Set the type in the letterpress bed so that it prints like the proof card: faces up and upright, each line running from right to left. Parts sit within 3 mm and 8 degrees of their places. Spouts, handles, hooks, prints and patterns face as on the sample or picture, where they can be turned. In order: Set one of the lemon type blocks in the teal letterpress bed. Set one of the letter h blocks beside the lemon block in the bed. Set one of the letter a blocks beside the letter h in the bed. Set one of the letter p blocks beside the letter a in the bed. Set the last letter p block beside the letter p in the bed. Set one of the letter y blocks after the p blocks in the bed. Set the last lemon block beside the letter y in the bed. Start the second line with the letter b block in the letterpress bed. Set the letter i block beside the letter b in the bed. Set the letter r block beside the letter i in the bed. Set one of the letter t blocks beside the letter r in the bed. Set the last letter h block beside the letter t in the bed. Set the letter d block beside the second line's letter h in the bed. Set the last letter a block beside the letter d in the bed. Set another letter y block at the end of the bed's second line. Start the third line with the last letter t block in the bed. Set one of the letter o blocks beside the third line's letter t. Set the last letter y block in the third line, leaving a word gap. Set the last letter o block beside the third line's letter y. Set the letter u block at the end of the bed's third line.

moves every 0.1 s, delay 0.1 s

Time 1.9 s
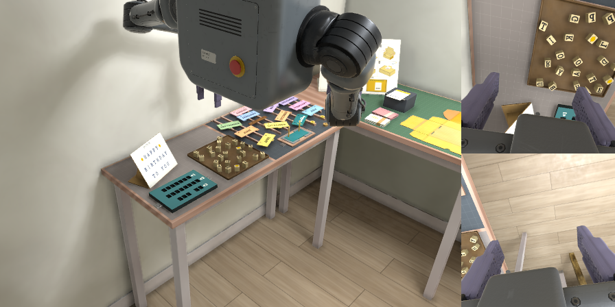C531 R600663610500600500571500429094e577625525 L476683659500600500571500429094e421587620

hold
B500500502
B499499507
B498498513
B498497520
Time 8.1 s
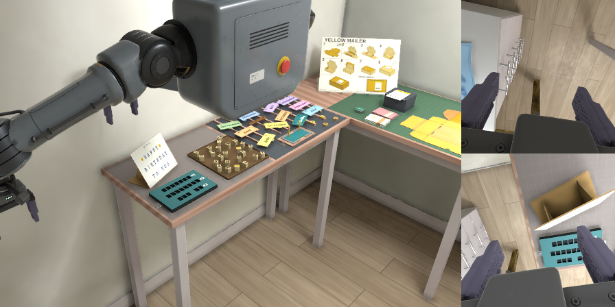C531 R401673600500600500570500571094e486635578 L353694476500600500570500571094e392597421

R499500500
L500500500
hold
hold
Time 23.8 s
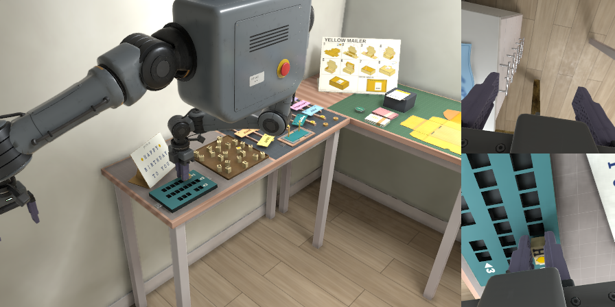C531 R453731590500600500429500571018e536656573 L353694476500600500570500571094e392597421

R500505500
hold
R500501500
hold
R500501500500500500511
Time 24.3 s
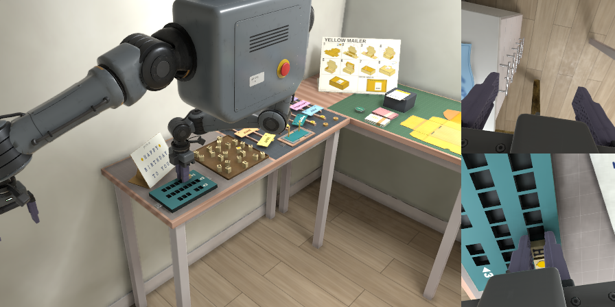C531 R453732590500600500429500571018e535656574 L353694476500600500570500571094e392597421

hold
hold
hold
R500499501
R500494500
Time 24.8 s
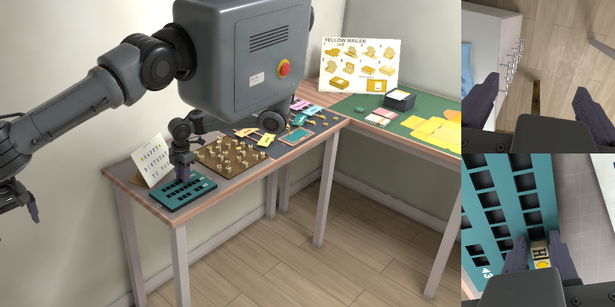C531 R453732590500600500429500571029e535656575 L353694476500600500570500571094e392597421

R500488500
R503483504
R509482510
R520488521500499500500
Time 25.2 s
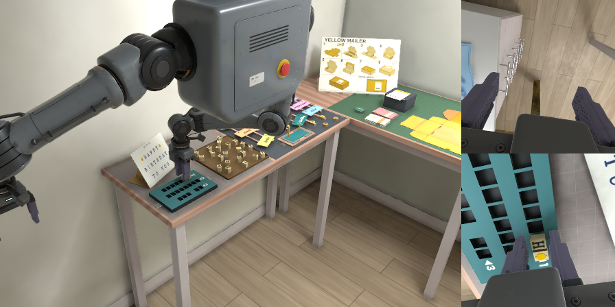C531 R454726592500600500429500571029e536657570 L353693476500600500570500571094e392597421

R528495531500498500500
R535498538500497500500
R537499541500497500500
R538500543500497500500
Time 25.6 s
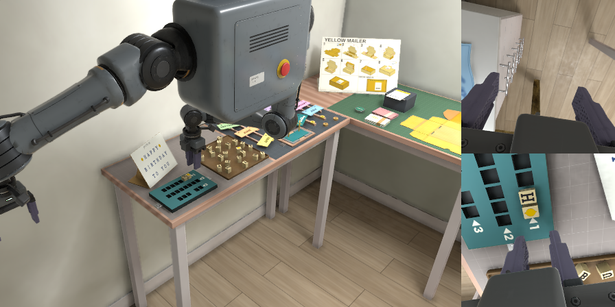C531 R467724606499600500427500568029e541657568 L353693476500600500570500571094e392597421

R538501542500497499500
R535503538500498499500
R530504534500498500500
R521504524
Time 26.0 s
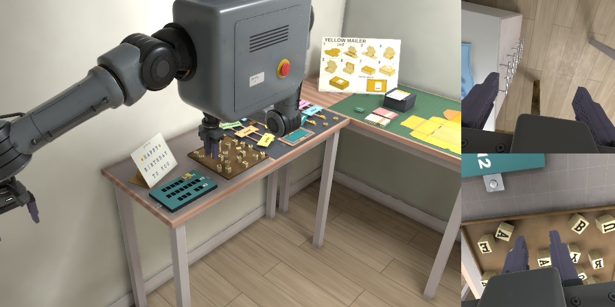C531 R484725626500600499424500565029e544657572 L353693476500600500570500571094e392597421

R512504513
R504503505
R501501502
hold
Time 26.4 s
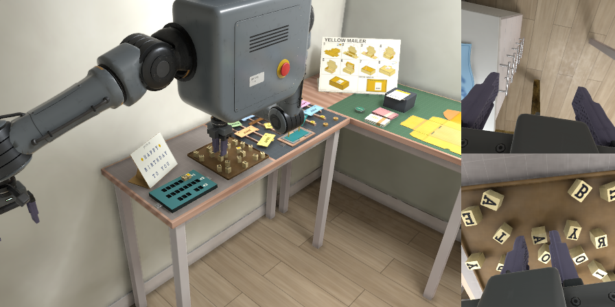C531 R488726629500600499424500565029e545656575 L353694476500600500570500571094e392597421

hold
R500507500
R500513500500499500500
R501514500
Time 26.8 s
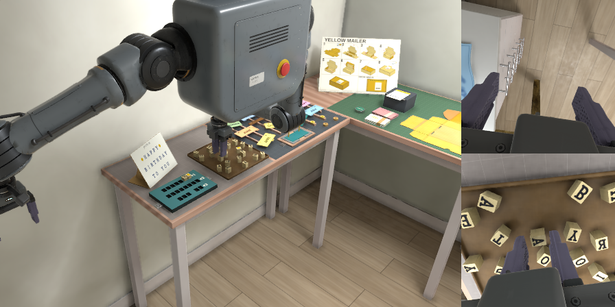C531 R488729629500600500423500564029e548656577 L353694476500600500570500571094e392597421

R500512500
R499507499
hold
R500500500
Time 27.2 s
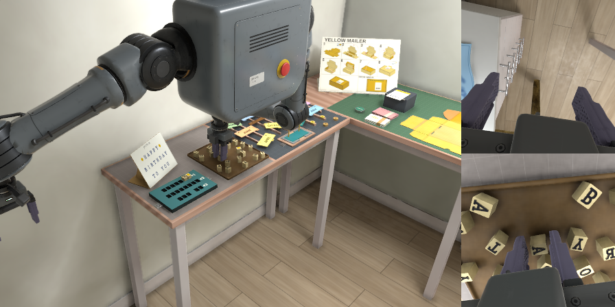C531 R487732629500600500423500564029e550655580 L353693476500600500570500571094e392597421

R500500500500500500471
hold
hold
hold
hold
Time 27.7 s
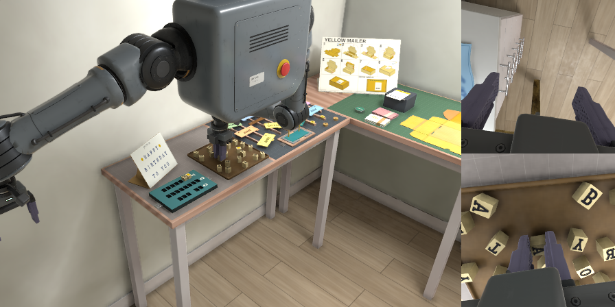C531 R487732629500600500423500564018e550655580 L353693476500600500570500571094e392597421

hold
R500499500
R500493500
R500487500
R498482499
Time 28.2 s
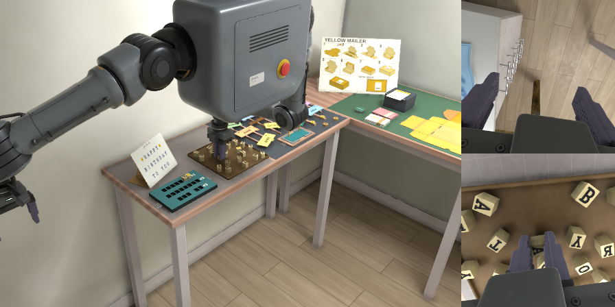C531 R487729629500600500423500564018e548655578 L353694476500600500570500571094e392597421

R496479496
R490483488500501500500
R482491479500502499500
R473497470500502499500
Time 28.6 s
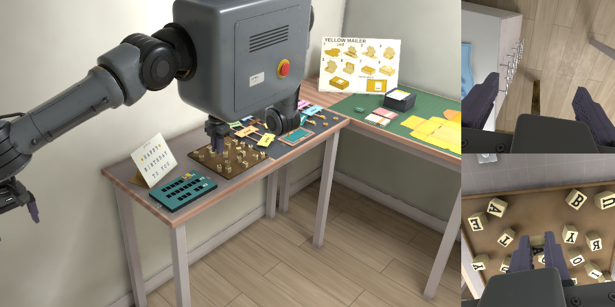C531 R483722624500600500424500565018e541657570 L353694476500600500570500571094e392597421

R466499464500502500500
R464500461500502500500
R464500460500502500500
R463500459500503501500
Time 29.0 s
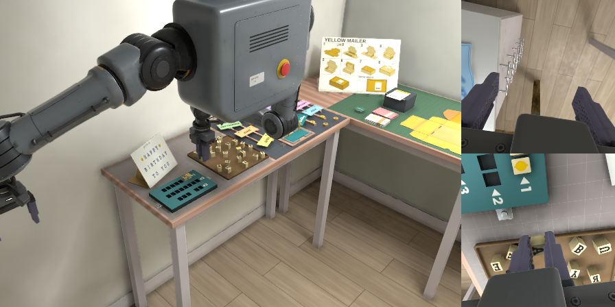C531 R466722605501600500427500568018e539657567 L353694476500600500570500571094e392597421

R464501460500503501500
R467501463
R471502468500502500500
R479506478
